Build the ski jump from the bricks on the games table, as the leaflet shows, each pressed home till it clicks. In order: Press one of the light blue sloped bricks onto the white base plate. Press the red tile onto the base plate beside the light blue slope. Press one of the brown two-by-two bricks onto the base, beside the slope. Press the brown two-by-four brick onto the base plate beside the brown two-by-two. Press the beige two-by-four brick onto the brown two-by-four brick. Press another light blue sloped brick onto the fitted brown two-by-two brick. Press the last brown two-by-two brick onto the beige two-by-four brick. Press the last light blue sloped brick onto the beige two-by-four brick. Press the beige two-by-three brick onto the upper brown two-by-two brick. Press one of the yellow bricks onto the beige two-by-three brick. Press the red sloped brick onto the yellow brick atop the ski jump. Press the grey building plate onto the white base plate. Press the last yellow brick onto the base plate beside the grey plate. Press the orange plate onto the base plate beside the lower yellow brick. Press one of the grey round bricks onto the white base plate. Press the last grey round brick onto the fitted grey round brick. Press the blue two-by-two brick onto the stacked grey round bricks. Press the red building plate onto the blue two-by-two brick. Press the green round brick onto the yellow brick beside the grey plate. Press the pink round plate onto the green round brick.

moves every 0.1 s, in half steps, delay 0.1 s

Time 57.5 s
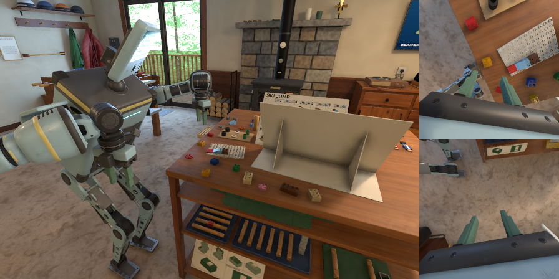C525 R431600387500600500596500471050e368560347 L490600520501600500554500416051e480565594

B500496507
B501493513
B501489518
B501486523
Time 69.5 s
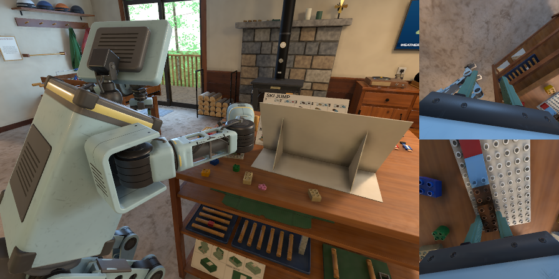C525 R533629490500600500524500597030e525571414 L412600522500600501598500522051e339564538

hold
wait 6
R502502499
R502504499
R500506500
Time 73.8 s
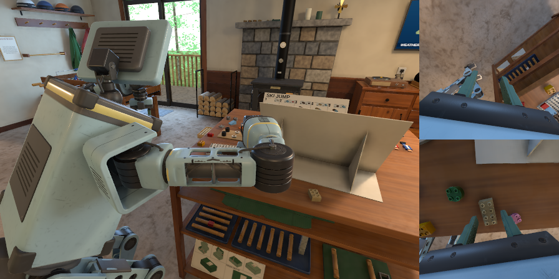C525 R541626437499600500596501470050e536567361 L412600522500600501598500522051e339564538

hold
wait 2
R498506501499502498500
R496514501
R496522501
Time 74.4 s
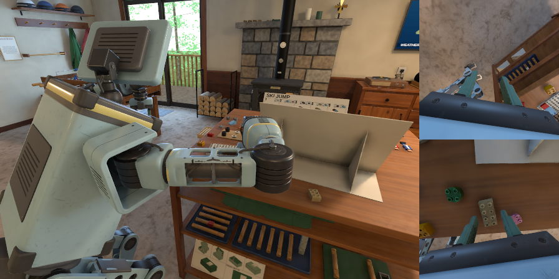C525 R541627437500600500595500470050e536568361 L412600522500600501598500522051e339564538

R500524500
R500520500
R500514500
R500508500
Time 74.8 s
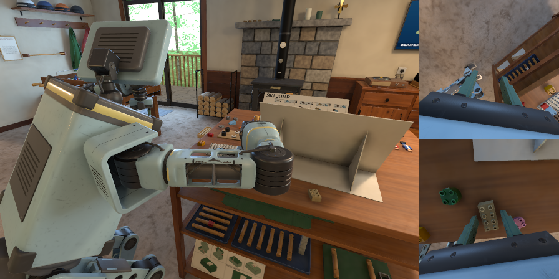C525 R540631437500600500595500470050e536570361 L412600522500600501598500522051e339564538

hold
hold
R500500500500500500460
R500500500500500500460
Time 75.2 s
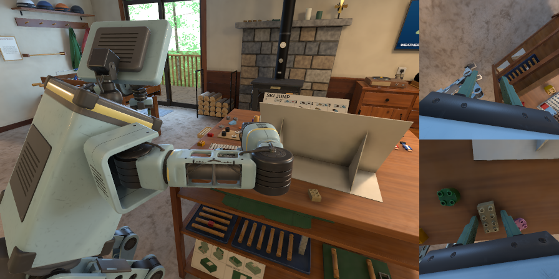C525 R540632437500600500595500470050e536570361 L412600522500600501598500522051e339564538

R500500500500500500460
R500498500500500500468
hold
R500500500
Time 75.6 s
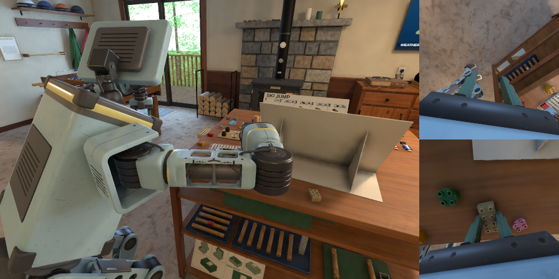C525 R540632437500600500595500470030e536570361 L412600522500600501598500522051e339564538

hold
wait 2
R500484500
R496466501500494500500
R477448507500474500500
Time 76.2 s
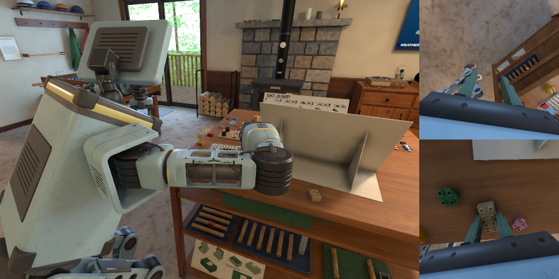C525 R540631437500600500595500470030e536569361 L412600522500600501598500522051e339564538

R454440514500452500500
R428448525500438500500e502474527
R418466539500434500500e501474548
R434476565498432501500
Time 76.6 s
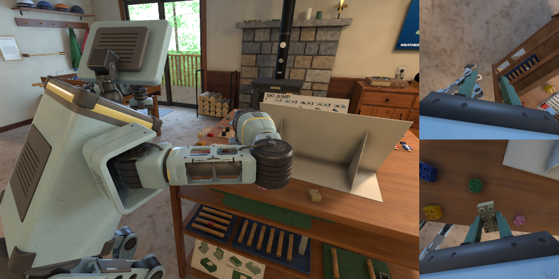C525 R531620440500600501600500501030e536565364 L412600522500600501598500522051e339565538

R464480590498432501500
R496484601500432500500
R517486606502432499500
R529490604502432499500
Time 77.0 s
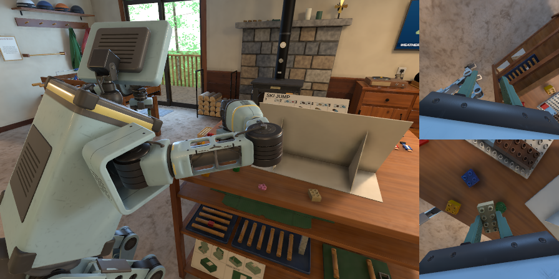C525 R523614461500600499583500556030e534562388 L412600522500600501598500522051e339565538

R532494603502432499500
R536502600501434498500
R533512590501438498500
R524528566501450498500
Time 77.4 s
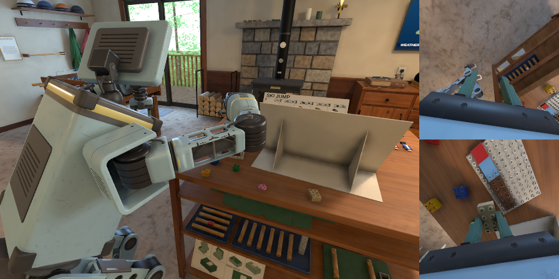C525 R529613480500600500551501586030e529563404 L412600522500600501598500522051e339565538

R515540537501464498500
R509540516502480499500
R506528505500492500500
R502514501
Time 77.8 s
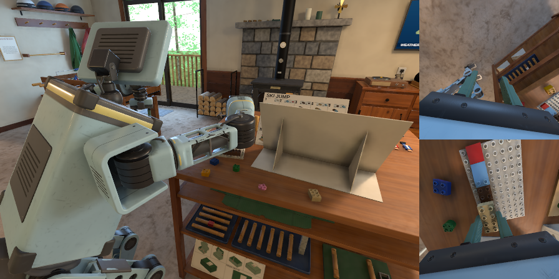C525 R532620490500600500524500597030e525567414 L412600522500600501598500522051e339565538

R500506500
hold
hold
hold
R500506500500502500500
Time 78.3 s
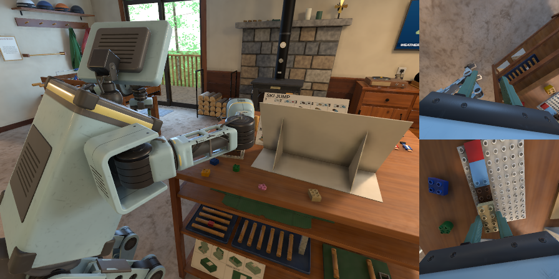C525 R532622490500600500523500597030e525568414 L412600522500600501598500522051e339565538

R499512498501502502500
hold
R502502499
hold
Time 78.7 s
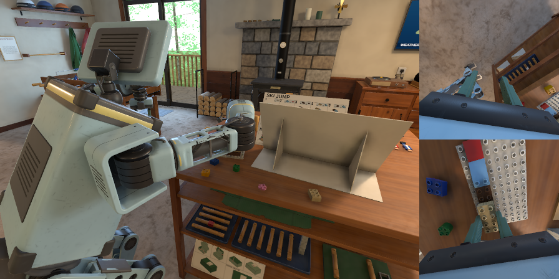C525 R532624490499600500524500597030e525569414 L412600522500600501598500522051e339565538

hold
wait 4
R501502502
hold
R500506500
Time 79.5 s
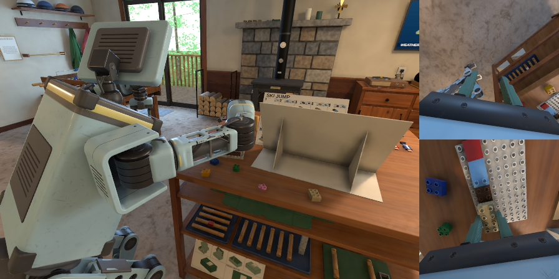C525 R532624490499600500524500597030e525569414 L412600522500600501598500522051e339565538

R500512500
R500518500
R500526500
R500534500
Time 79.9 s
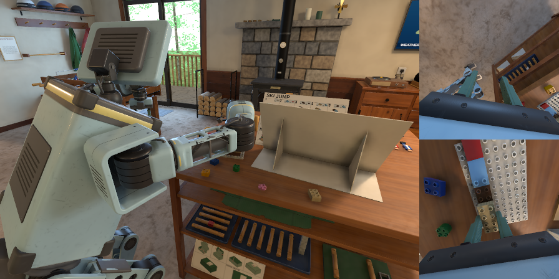C525 R532625490500600500524500597030e525570414 L412600522500600501598500522051e339565538

R500532500
R500530500
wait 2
R500516500
R500504500500498500520
R500502500
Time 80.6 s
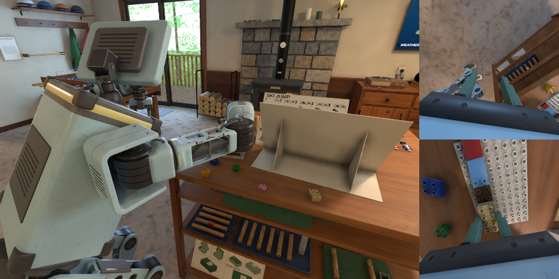C525 R532626490500600500524500597031e525570414 L412600522500600501598500522051e339565538

R500500500500500500500e499492498
hold
R498496501
R500486500
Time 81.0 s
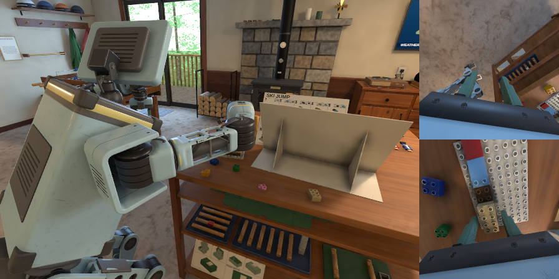C525 R532626490500600500524500597050e525569414 L412600522500600501598500522051e339564538

R499470496500502500500
R499456475500510500500
R495454449500520500500
R496466422500528500500
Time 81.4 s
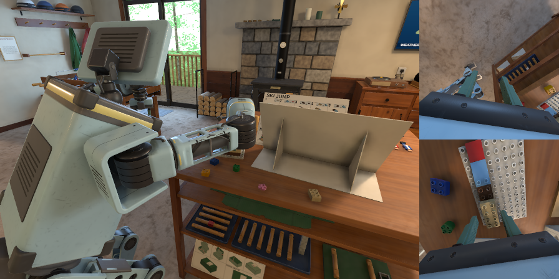C525 R532620488500600500527500596050e526566411 L412600522500600500598500522051e339564538

R495482406501532502500
R495494397499532502500
R492498396498532501500
R492500396498534501500
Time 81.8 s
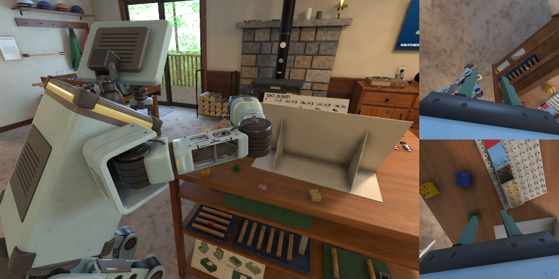C525 R531615469500600501547499588050e534564392 L412600522500600500598500522051e339565538

R494502395499534502500e512498399 Le501500502
R494502395499532502500
R492502394500532500500
R492500394500534500500
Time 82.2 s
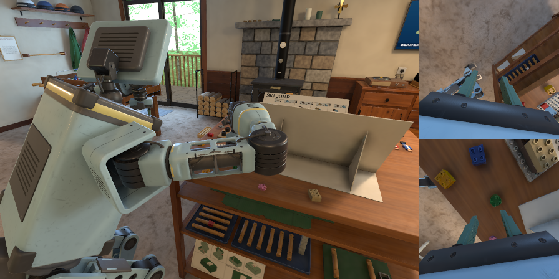C525 R529615444500600501570500572050e536564364 L412600522500600500598500522051e339565538

R497500397498534501500
R507500398499532502500
R524500403499532502500
R548500417498532501500
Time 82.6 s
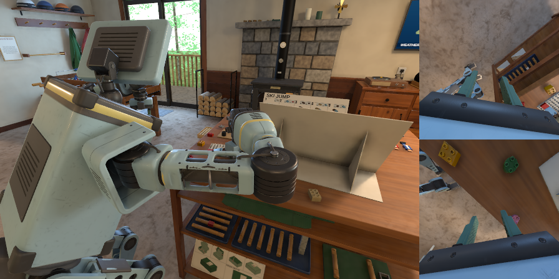C525 R530615421500600501585500552050e532567342 L412600522500600500598500522051e339565538

R571500437498532501500
R591500463500532500500
R601502483500534500500
R605502494499534498500e509494518
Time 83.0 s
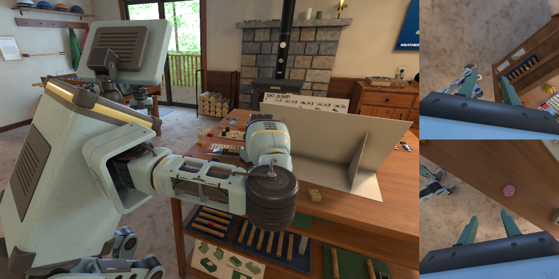C525 R543615410500600501595500533050e529568335 L412600522500600501598500522051e339565538

R604500499499532498500e515490531
R604498501499532498500e516492539
R606500500499532498500e517494545
R604502501499532498500
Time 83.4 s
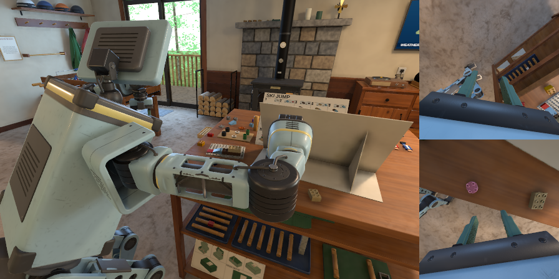C525 R568615409500600500600500505050e532566343 L412600522500600501598500522051e339565538

R604504501499532498500
R598510500499530498500
R588520501499528498500
R565532502499524498500
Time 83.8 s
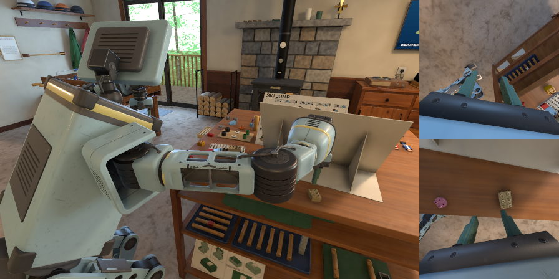C525 R588616408499600500599501484050e535566353 L412600522500600501598500522051e339565538

R540540503499518498500
R520536503499510498500
R505528503
R501516502
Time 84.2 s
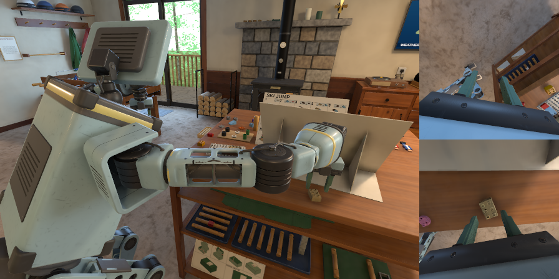C525 R597624408499600500596501470050e536569362 L412600522500600501598500522051e339565538

hold
hold
hold
hold
R501506504499480498500
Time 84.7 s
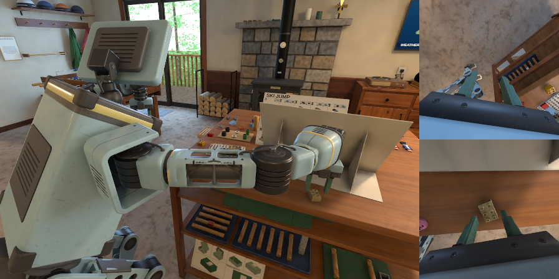C525 R597626408500600500596500470050e536570362 L412600522500600501598500522051e339565538

R500514508499464498500
R500522506500474500500
R501526502
R500524500
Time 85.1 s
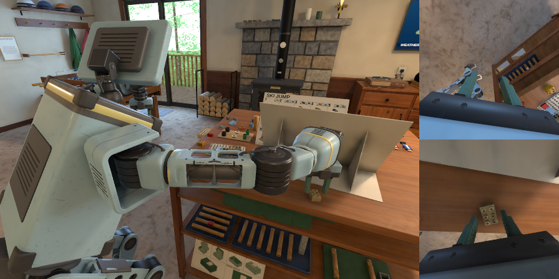C525 R598629409501600500599499487050e536572363 L412600522500600501598500522051e339565538

R500514500500500500460
R500506500500500500460
R500502500500500500460
R500502500500500500469
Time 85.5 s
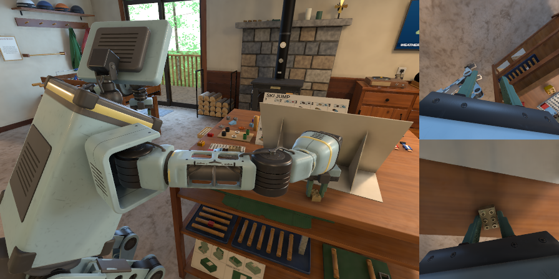C525 R598632409501600500599499487031e536572363 L412600522500600501598500522051e339565538

hold
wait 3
R500488500
R498472501500496500500
R486456502500476500500
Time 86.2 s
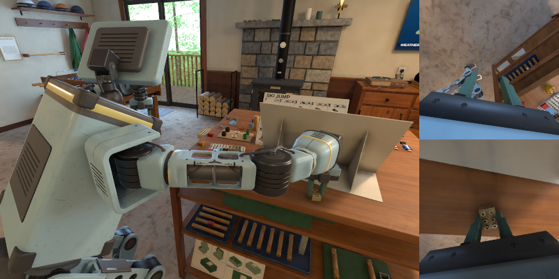C525 R598630410501600500599499488030e536572363 L412600522500600501598500522051e339565538

R472450504500456500500
R456454505500444500500
R442462509500438500500
R433470512501436502500e493484461
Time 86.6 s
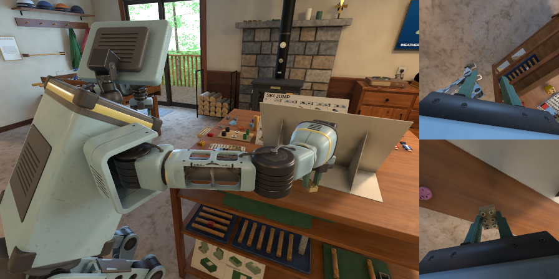C525 R590621410501600500598499521030e536568357 L412600522500600500598500522051e339565538

R429474513501436502500
R428478511499436502500
R428482511499436502500
R426482511501436502500
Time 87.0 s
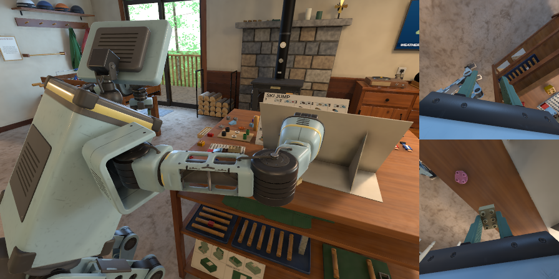C525 R575615413501600500576499565030e534566349 L412600522500600500598500522051e339565538

R428480511500436500500
R428480511500436500500
R426482511499436502500
R428482511499436502500
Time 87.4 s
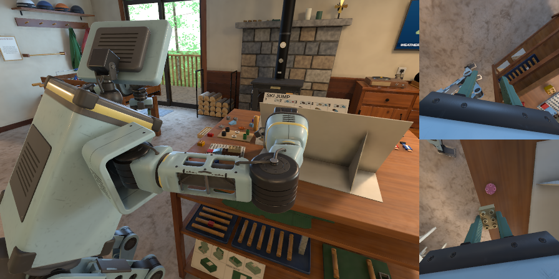C525 R559611415501600501537499593030e532566344 L412600522500600500598500522051e339565538

R428482511500436500500e496490495 Le501500502
R428482511500436500500e496486495
R429482513501436502500
R427482513499436502500
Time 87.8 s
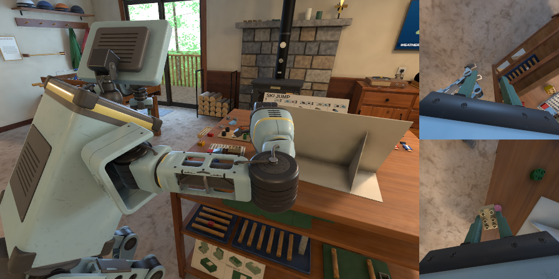C525 R544607418500600501489499599030e532564343 L412600522500600500598500522051e339565538

R428480511498438501500
R428480511500438500500
R428482511500438500500
R432484510500440500500
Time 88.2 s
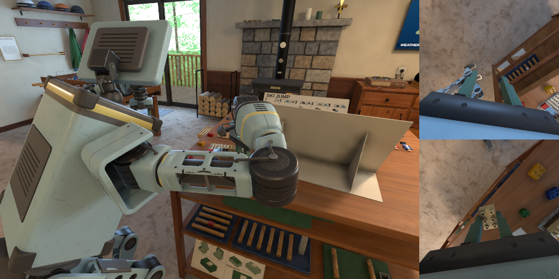C525 R528603420500600500444500583030e532563345 L412600522500600501598500522051e340565538

R442484509500446500500e504488520
R456488507501460502500e502486514
R470492505501474502500
R486498502
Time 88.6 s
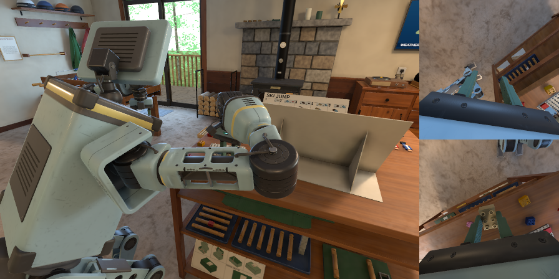C525 R517600422500600501419500558030e533561348 L412600522500600501598500522051e339565538

R496500501
R500500500500500500500
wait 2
B500502497
B500505492
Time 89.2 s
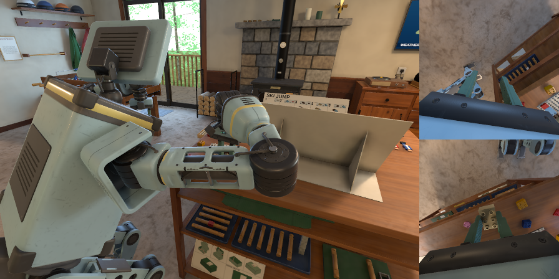C525 R515600422500600501417500555030e533560349 L412600522500600501598500522051e339565538

B499508486
B499511481
B499515475
B500518470
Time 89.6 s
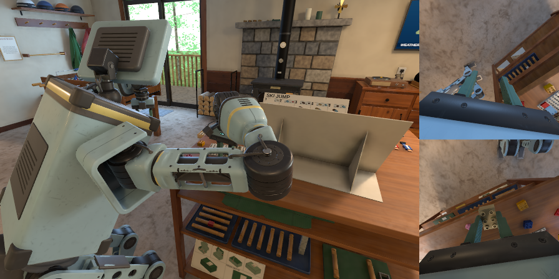C525 R513600419500600501420499559030e526560344 L415600524500600501599500517051e344565544

B500520465
B499523460
B499526456
B499528452
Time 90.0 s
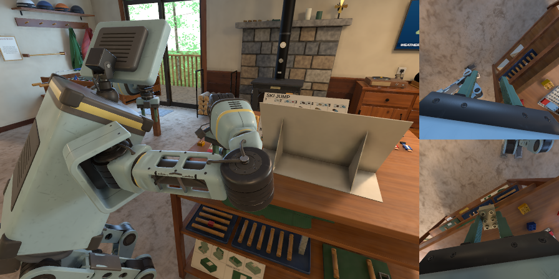C525 R509600413500600501426499567030e516560338 L421600527500600501600500508051e351565553

B500530448
B500532444
B500535441
B499536439
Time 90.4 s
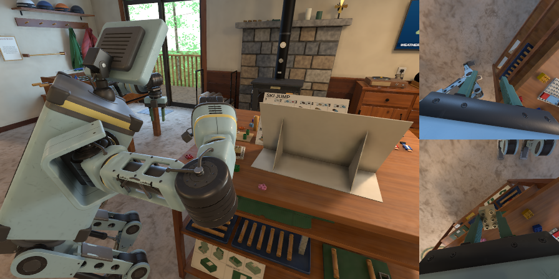C525 R500600404500600501437499578030e496560329 L431600530500600500600500492051e366565567

B499537436
B500538434
B500539434
B500539433
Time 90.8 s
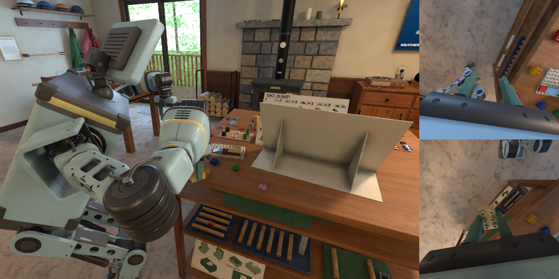C525 R488600395500600501453499588030e469560322 L443600532500600500596500473051e387565581

B500539432
B500539433
B500539434
R502500501 B500538435
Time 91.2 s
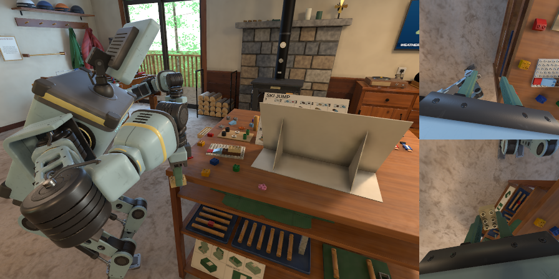C525 R471600388500600501474499597030e432560322 L459600532500600500588500452051e419565592

B500537436
B499536438
B499534440
B499532444
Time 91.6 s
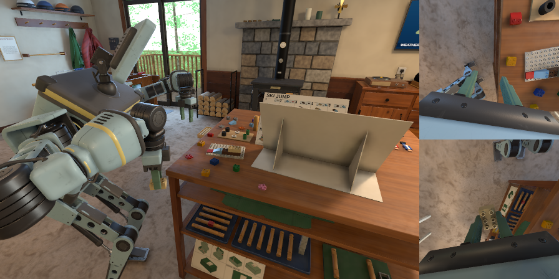C525 R458600386500600501491499600030e412560326 L471600529500600500578500438051e438565595

B500531448
B500529451
B499526455
B499523459
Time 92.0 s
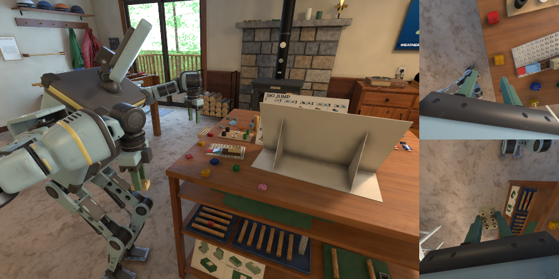C525 R444600385501600500509500600030e386560335 L482600524500600500566500425051e464565595

B499521464
B499518469
B500515474
B500512479
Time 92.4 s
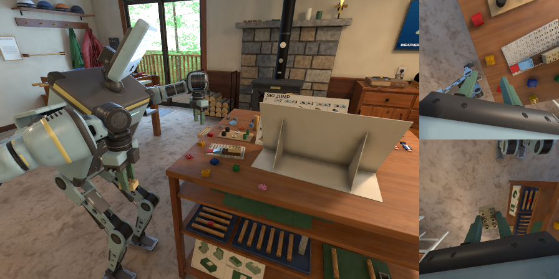C525 R436599386501600500519500598030e374560342 L488600520500600500557500418051e476565593

B499509485
B499505491
hold
B501502500
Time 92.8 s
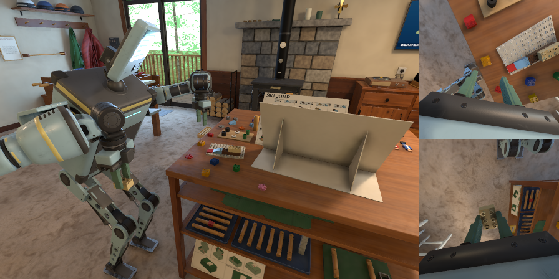C525 R432599387501600500523500597030e370560344 L490600518501600500554500416051e480565592

B501506500
B501510500
B501514500
B501518500
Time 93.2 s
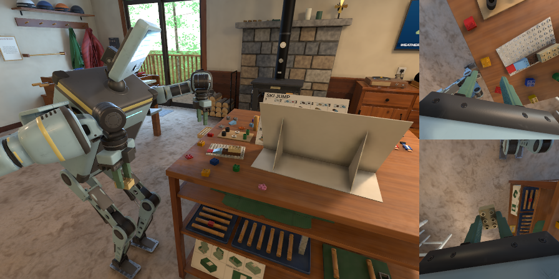C525 R434600388500600501523499597030e371560346 L491600520501600500554500416051e481565594

B502522500
B503525500
B503527500
B503530500
